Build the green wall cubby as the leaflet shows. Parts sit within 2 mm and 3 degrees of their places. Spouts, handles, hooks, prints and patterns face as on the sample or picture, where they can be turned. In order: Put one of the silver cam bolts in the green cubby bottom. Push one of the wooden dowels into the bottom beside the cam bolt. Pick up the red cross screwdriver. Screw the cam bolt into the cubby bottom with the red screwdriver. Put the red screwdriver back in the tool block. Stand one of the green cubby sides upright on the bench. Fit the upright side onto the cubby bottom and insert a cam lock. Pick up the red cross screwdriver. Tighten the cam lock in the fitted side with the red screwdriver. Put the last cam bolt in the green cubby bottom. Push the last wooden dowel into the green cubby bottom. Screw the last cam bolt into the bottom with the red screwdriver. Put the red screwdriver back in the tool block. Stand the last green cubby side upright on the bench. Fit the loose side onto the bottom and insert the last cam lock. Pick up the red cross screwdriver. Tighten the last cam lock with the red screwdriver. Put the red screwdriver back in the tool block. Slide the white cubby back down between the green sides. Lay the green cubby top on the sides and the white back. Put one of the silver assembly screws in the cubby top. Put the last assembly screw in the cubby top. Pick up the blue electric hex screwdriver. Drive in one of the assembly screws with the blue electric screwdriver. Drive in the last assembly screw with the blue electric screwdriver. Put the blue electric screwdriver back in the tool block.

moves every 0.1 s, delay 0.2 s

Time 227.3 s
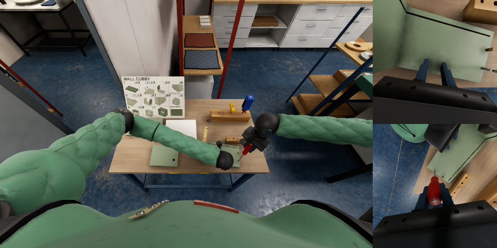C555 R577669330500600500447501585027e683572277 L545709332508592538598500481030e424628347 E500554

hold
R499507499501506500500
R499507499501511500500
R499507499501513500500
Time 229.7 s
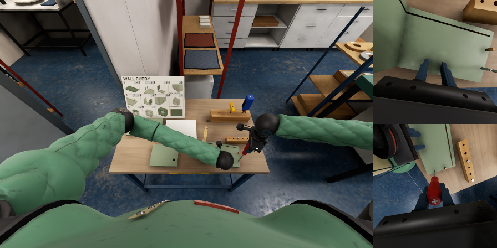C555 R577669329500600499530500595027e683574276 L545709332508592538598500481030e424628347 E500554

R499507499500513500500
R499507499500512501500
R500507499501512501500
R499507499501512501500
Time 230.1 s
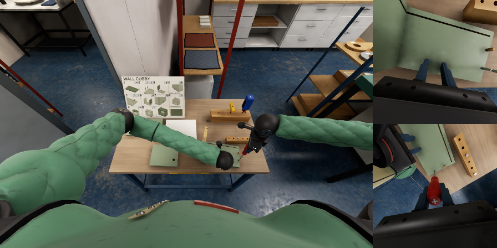C555 R577669329501600500545500589027e683575276 L545709332508592538598500481030e424628347 E500554

R499507499500513500500
R499507499500512500500
R500507499501512501500
R500507499501513501500
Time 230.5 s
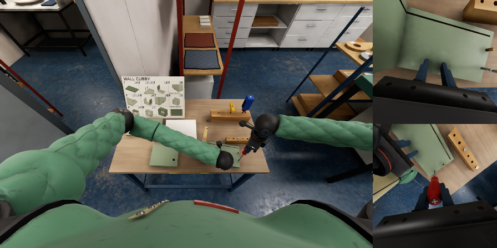C555 R577669329501600500558500581027e683575275 L545709332508592538598500481030e424628347 E500554

R499507500500513501500
R499507500500512500500
R499499500500500500500 L499499500
hold
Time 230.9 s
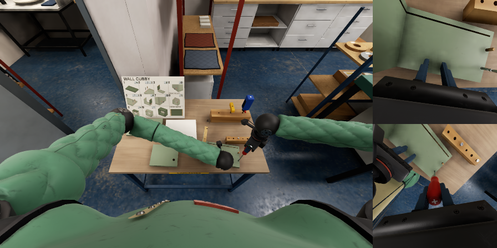C555 R577669329501600499571500570027e682576275 L545709332508592538598500481030e424628347 E500554

hold
hold
hold
hold
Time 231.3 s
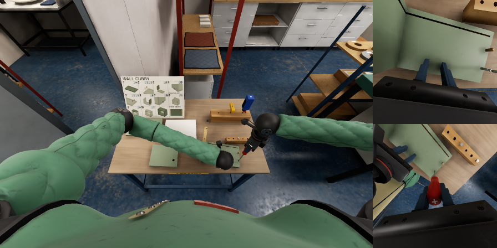C555 R576668328500600499569501573027e682576273 L544708331507592538598500481030e423628345 E500554

R499497498 L499498498
R499496498 L499497498
R499493499500499500500 L499495498
R498489501500498500500 L499493498
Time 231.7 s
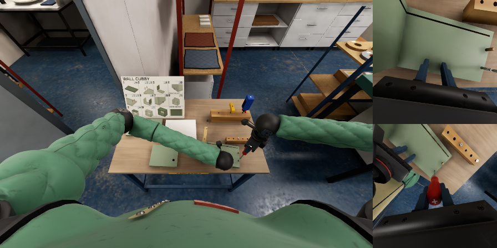C555 R576668328500600500569500573027e682576273 L544708331508592538598500481030e423628345 E500554

R495485512500495500500 L499490498
R492482526500493500500 L499488499e502494504
R488486543500489500500 L499489499e503494505
R485493556500486500500 L499492499
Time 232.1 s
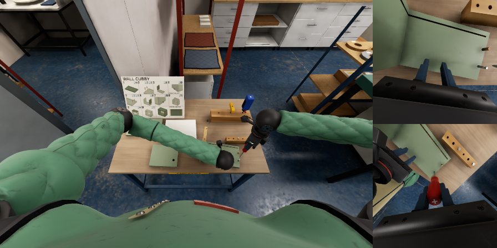C555 R575663332500600500565500576027e682575275 L544705331508592538598500481030e422627346 E500554

R483496562501485500500e476507547 L499496499
R483496563501484500500
R483495563501484500500
R483495562501484500500
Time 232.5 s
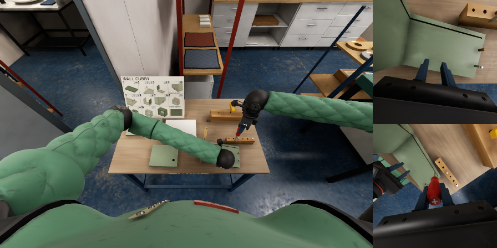C555 R569660360500600499545501589027e672577295 L544702330508592538598500481030e422625347 E500554

R483495562501484500500
R483496560501485499500e468504542
R483495560501485500500e467501541
R484496556501486500500e468500537
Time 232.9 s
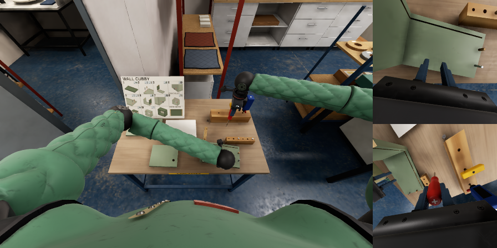C555 R563659384500600499525501597027e664579308 L544702330508592538598500481030e423625347 E500554

R487496546501489500500
R490497535501491500500
R495497519501495500500
R498498508501498500500
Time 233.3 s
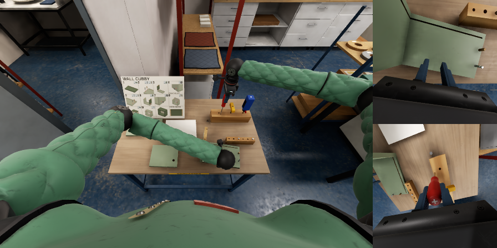C555 R557658408500600500505500600027e650579325 L544702329508592538598500481030e423625346 E500554

R499498502501499500500 L500498499
hold
R498499499
hold
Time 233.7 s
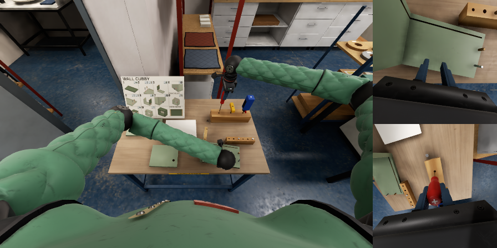C555 R557657411500600501502499600027e649579326 L544702330508592538598500481030e423625346 E500554

hold
hold
hold
hold
hold
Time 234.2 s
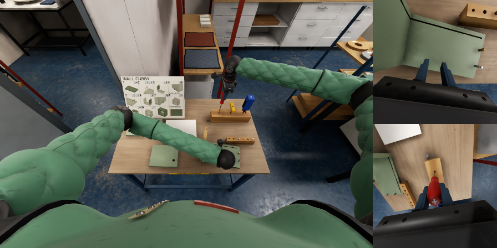C555 R557658411500600501502499600027e649579326 L544702330508592538598500481030e423625346 E500554

L499500498
hold
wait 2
R499500499
R499502499
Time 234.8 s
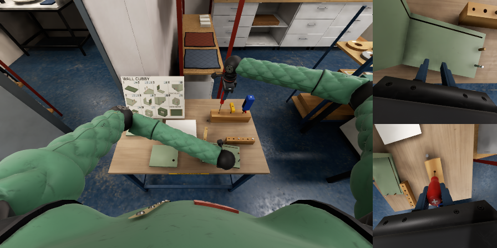C555 R557658411500600501502499600027e649579326 L544702329508592538598500481030e423625346 E500554

R499504499500500499500
R499507499
R499510499
R499513499
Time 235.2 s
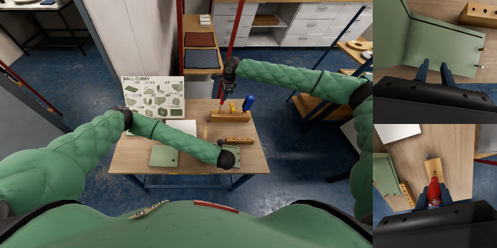C555 R557659411500600500502500600027e648580327 L544702330508592538598500481030e423625346 E500554

R499521499
R499529499
R499528498
R499521499e491510504
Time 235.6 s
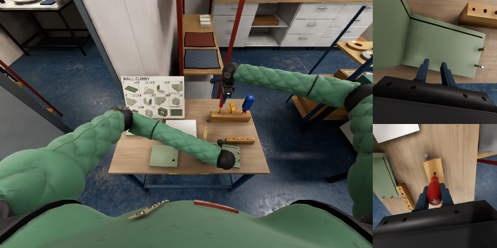C555 R557668411500600500502500600027e647583327 L544702330508592538598500481030e423625346 E500554

R499512499
R499503499
hold
R499498499 L500498499
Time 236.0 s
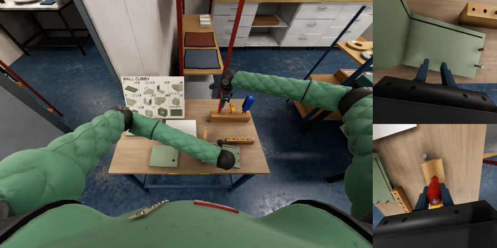C555 R557677411501600500502500600027e645587327 L544703329508592538598500481030e423626346 E500554

hold
hold
R499498499500500500529
hold
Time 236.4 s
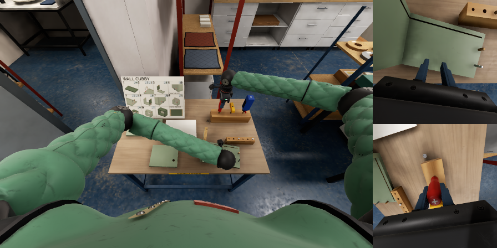C555 R557677411501600500502500600027e645587327 L545702330508592538598500481030e423626346 E500554

hold
L499499499
hold
hold
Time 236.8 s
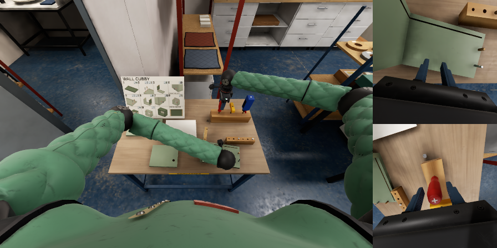C555 R557677411500600500502500600056e645587327 L544702330508592538598500481030e423626346 E500554

hold
R499494499 L498491499
R499488498 L497480499499500500500
R499478498 L495463499497500500500e495484510
R499470498 L493449499496500501500e494476515
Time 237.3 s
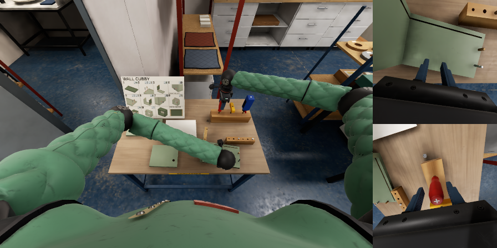C555 R557676411500600500502500600056e645586327 L544700330508592538598500481030e422624347 E500554

R499464499 L492439500496500501500e493473516
R499465499 L492436500496500501500e493472515
R498475499 L492435500495500501500e494472514
R499485499 L492433500495500501500e494471514
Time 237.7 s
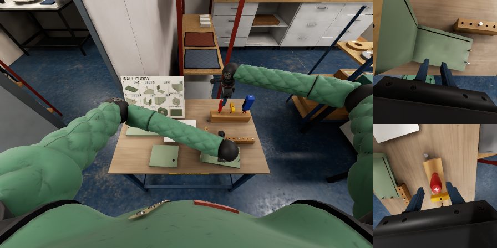C555 R557663411500600501502499600056e648581327 L542678330507594533598500481030e420613353 E500554

L490436500495500501500e493472512
L486440501495500501500e489473510
L477450503494500502500e478477506
L467464505493500502500e465481501
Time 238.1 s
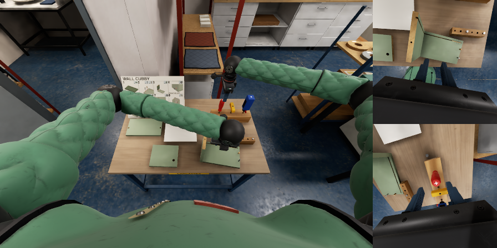C555 R557658411500600500502500600056e648579327 L539653330506596527598500481030e418604357 E500554

R498498499 L454476509492500502500e450485494
R498498499 L445488511491500502500e438489487
L441495512491499502500e434489482
L442498513491499501500
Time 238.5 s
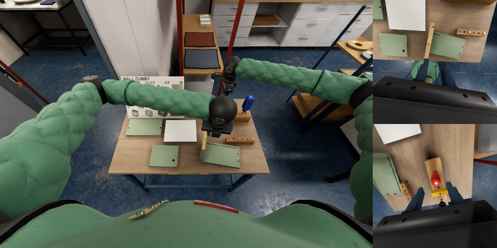C555 R557658411500600500502500600056e648579327 L525637333503599516598500480030e403595358 E500554

L451500510493500501500
L463499507494500501500
L479499504
L489499502498500501500
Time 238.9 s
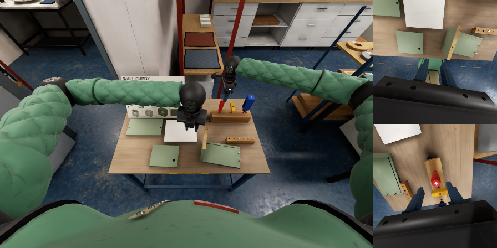C555 R558658411501600500502500600056e650579326 L500636339501600503598499481030e374591348 E500554

L496499500
hold
hold
hold
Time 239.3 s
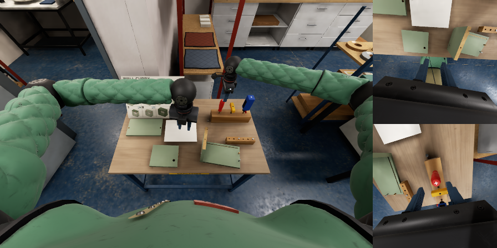C555 R558658411500600500502500600056e649579326 L496636341500600500598500481030e371590347 E500554

hold
hold
hold
hold
